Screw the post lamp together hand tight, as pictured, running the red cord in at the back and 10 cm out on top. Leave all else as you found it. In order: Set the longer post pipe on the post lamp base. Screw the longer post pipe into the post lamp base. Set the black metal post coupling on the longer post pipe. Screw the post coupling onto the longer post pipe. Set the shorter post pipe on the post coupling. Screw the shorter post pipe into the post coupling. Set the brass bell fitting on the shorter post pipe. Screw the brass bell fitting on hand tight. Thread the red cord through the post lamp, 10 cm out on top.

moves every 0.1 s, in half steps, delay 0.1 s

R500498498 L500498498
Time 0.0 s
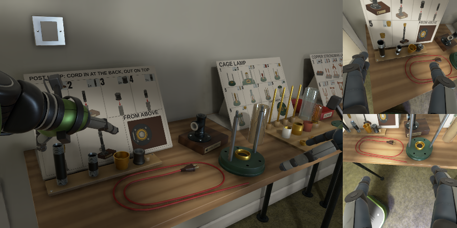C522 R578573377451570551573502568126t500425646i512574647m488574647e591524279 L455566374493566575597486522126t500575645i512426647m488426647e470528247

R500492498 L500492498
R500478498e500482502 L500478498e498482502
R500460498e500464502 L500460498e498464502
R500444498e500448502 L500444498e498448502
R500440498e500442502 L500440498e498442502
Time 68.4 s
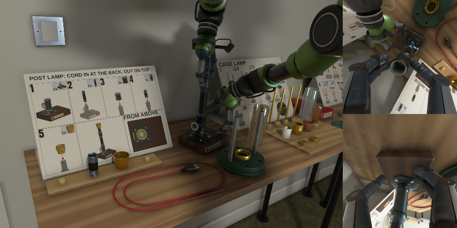C522 R543599474459590490568523430060t500461645i512538646m488538647e594507396 L532552462509596527469529409044t500532646i512470646m488470647e519473380

L503500495498354500500
L503500497498352498500
L504500499500352498500
L504500501500352498500
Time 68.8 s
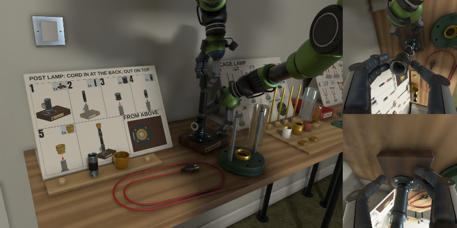C522 R543599474459590490568523430060t500461645i512538646m488538647e594507396 L532553462487596525543528414044t500532646i512470646m488470647e518473380

L504500501500354498500
L505500503500354498500
L503500503500354498500
L501502504500354498500
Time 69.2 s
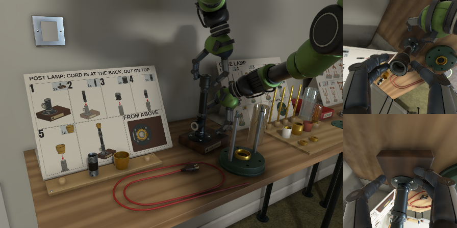C522 R543599474459590490568523430060t500461645i512538646m488538647e594507396 L532553462473596509591528470044t500532646i512470646m488470647e518474380

L501502504502360498500
L503502503502398498500
L502500502502440498500
hold
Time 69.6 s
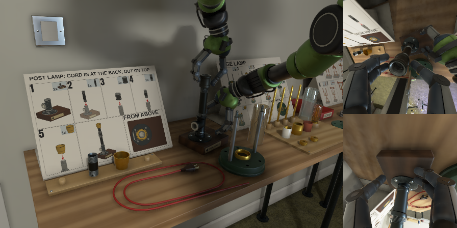C522 R543599474459590490568523430060t500461645i512538646m488538647e594507396 L532553463474596490590528534044t500532646i512470646m488470647e518475379

hold
hold
hold
L500500500500502502500t500495500i500504500m500504500
Lt500494500m500505500
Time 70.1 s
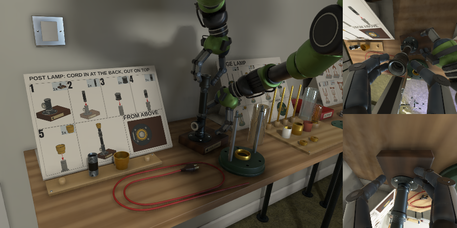C522 R543599474459590490568523430060t500461645i512538646m488538647e594507396 L532553463476596488587527540044t500532646i512470646m488470647e518476378

L500500500500504500500t500494500i500505500m500505500
L500498498500504500500t500496500i500504500m500505500
L500498498500504500500t500499500i500501501m500501500
L500500498500504500500t500491497i500505499m500507498
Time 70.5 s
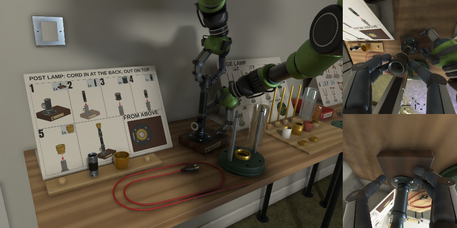C522 R543599474459590490568523430060t500461645i512538646m488538647e594507396 L532553463475596489588527539034t500526646i512474646m488474647e518476379

Ri500515503 L500500498500504500500t500483494i500510497m500512496
L500500498500512500500t500482493i500511496m500513496
Ri500515502 L499498496500546500500t500486496i500509498m500511497
L499498494500586500500t500488496i500507498
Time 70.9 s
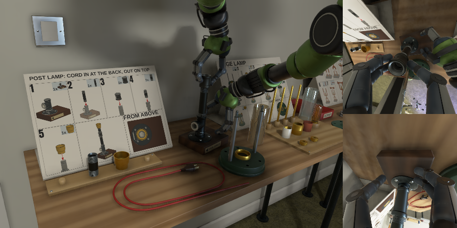C522 R543599474459590490567523430060t500461645i512538647m488538647e594507396 L532553462475596490589527537030t500524645i512477646m488475646e518476378

L498498492498622500500t500486496i500508498m500512497
L498498492498644500500t500485495i500509497
L496498493498654500500t500484495m500512497
L494498493498658500500
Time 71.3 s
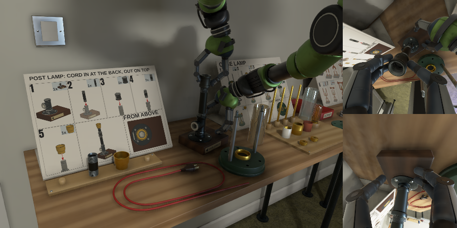C522 R543599474459590490567523430060t500461645i512538647m488538647e594507396 L532553462472596504595528486030t500524645i512477646m488476646e518475379

L492498493498658500500i500508498
Ri500516501 L493498495498660500500
L491498496498660500500
L489498498498660500500t500485496i500507498m500511497
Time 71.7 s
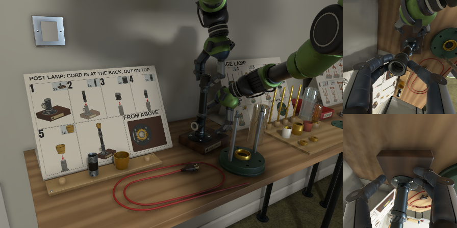C522 R543599474459590490567523430059t500461645i512538647m488538647e594507396 L532553462485596524552528420030t500524645i512477646m488476646e518473380

L490498500498660500500
L490498502498658500500
Ri500516500 L491498504498660502500
L491498506500660502500t500486496i500506498m500509497
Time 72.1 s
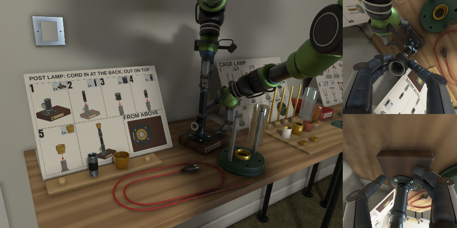C522 R543599474459591490568523430059t500461645i512538647m488538647e594507396 L531553461508596527474528408030t500525645i512477646m488476646e518472381

Ri500516500 L493498508500660502500
L493498508502660502500
Ri500516501 L496498509502660502500
L498498509502660502500
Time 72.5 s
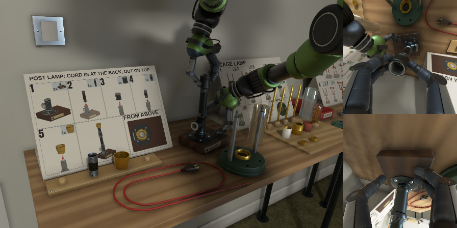C522 R543599474459591490568523430060t500461645i512538646m488538647e594507396 L531553462526596511414528459031t500525645i512477646m488476646e519473380

Ri500516502 L500498510502660502500
L502498510502660502500
L504498507502660502500
L506498507502660500500
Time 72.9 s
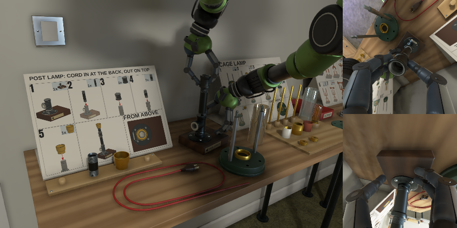C522 R543599474459591490568523430060t500461645i512539646m488538647e594507396 L531553462526596488412529538031t500524645i512477646m488476646e519474379

Ri500515502 L506498507502660500500
L507498505504652499500
L505498505504614499500
Ri500514503 Li500507498m500511497
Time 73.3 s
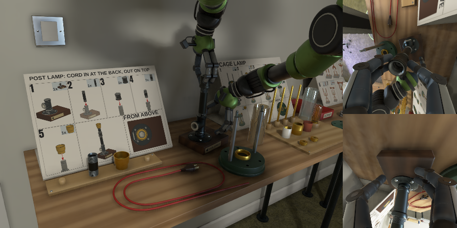C522 R543599474459590490568523430060t500461645i512539646m488538647e594507396 L531553463508596472470529591031t500524645i512477646m488476646e518476379

hold
Lt500491497i500505499m500508498
Lm500509498
Lt500491498i500505499m500508498
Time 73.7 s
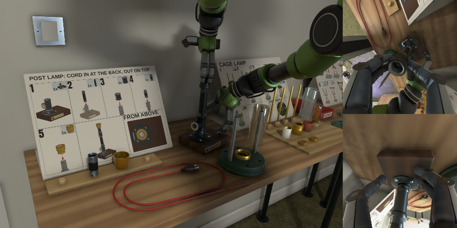C522 R543599474459591490568523430060t500461645i512538647m488538647e594507396 L531553463500596473498527596031t500524645i512476646m488475646e518477378

Lt500493498i500504499m500506498
L500498500500496498500t500498500i500501500m500502500
L500498500500486500500t500501500i500499500m500499500
Ri500515501 L498498498500446500500t500502500i500498500m500498500
L497500497500404500500t500503500i500497500m500497500
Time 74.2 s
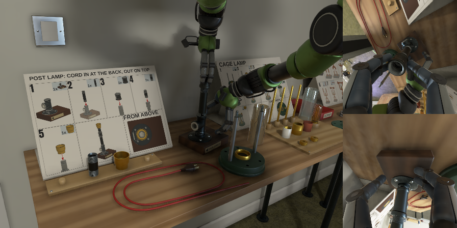C522 R543599474459591490568523430060t500461645i512538647m488538647e594507396 L531553463501596473496527596033t500525645i512475647m488473647e518476378

L495500495500368500500t500504500i500496500m500496500
L493502495500352500500t500505500i500496500m500497500
L493500495500346502500t500504500
L493500495500344502500
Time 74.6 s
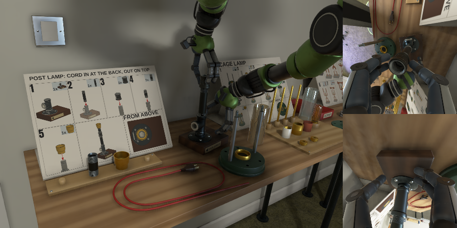C522 R543599474459591490568523430060t500461645i512538647m488538647e594507396 L531553462517596477444528578041t500529645i512471647m488470647e518476378

L495498495500342502500
L497500495500342502500
L497500495500342502500
L499500494498342502500
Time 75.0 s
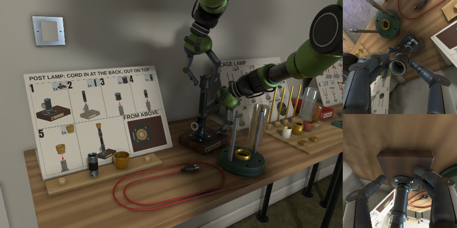C522 R543599474459591490568523430060t500461645i512538647m488538647e594507396 L531553462528596497405529510044t500531645i512470647m488470647e518475379

L501498494498342502500
L500498492498342500500
L501498494498342500500
L503500493498342500500
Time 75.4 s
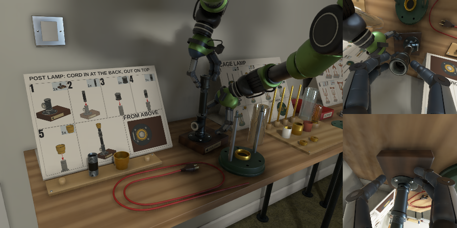C522 R543599474459591490568523430060t500461645i512538647m488538647e594507396 L531553462520596520430528434044t500531645i512470647m488470647e519473380

L503500495498342500500
L503500495498342500500
Ri500515501 L503498497498342498500
L504498499500342498500
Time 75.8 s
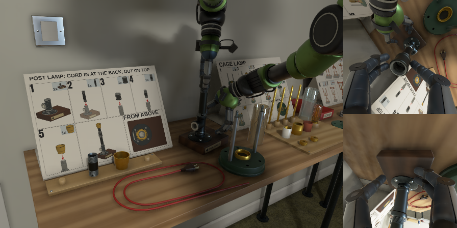C522 R543599474459591490568523430060t500461645i512538647m488538647e594507396 L532553462499596528503528404044t500532645i512470647m488470647e519472381

L504500499500342498500
L504500499500342498500
L504500501500342498500
L503500503500344498500
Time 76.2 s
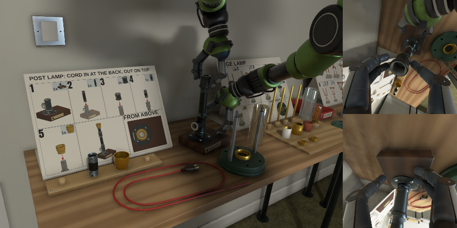C522 R543599474459591490568523430060t500461645i512538646m488538647e594507396 L532553462478596518574529439044t500532645i512470647m488470647e518473380

L503500503500344498500
L503500503502350498500
L503500503502390498500
L502500502502436498500
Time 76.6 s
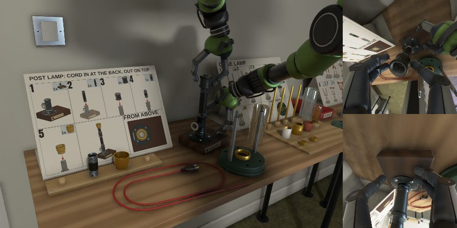C522 R543599474459590490568523430060t500461645i512538646m488538647e594507396 L531553462472596495595529514044t500532645i512470647m488470647e518474380

hold
hold
hold
hold
